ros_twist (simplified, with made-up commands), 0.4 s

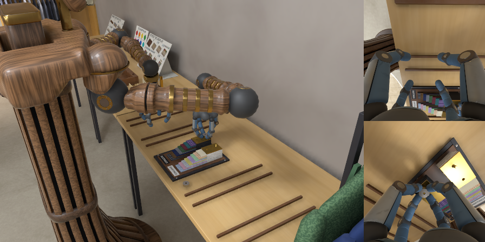R 571 -95 84, 0 0 -100, -100 4 0, 22, tips 0 -21 178, 21 1 178, -1 21 179, -22 -1 178. L 409 143 116, 0 0 -100, 73 68 0, 100, tips 0 60 179, 60 0 179, 0 -60 179, -60 0 179. Base. Camera -183 -1224 928, 42 76 -49, 86 -50 -4

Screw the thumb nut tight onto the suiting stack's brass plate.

right_twist: {linear: {x: 0.000, y: 0.000, z: 0.000}, angular: {x: 0.00, y: 0.00, z: -1.74}}
right_gripper: {position: 0.008}
right_thumb: {thumb_x: 0.000, thumb_y: 0.000, thumb_z: 0.000}
right_index: {index_x: 0.000, index_y: 0.000, index_z: 0.000}
right_middle: {middle_x: 0.000, middle_y: 0.000, middle_z: 0.000}
right_ring: {ring_x: 0.000, ring_y: 0.000, ring_z: 0.000}
left_twist: {linear: {x: 0.000, y: 0.000, z: 0.000}, angular: {x: 0.00, y: 0.00, z: 0.00}}
left_gripper: {position: 0.101}
left_thumb: {thumb_x: 0.000, thumb_y: 0.000, thumb_z: 0.000}
left_index: {index_x: 0.000, index_y: 0.000, index_z: 0.000}
left_middle: {middle_x: 0.000, middle_y: 0.000, middle_z: 0.000}
left_ring: {ring_x: 0.000, ring_y: 0.000, ring_z: 0.000}
cmd_vel: {linear: {x: 0.000, y: 0.000}, angular: {z: 0.000}}
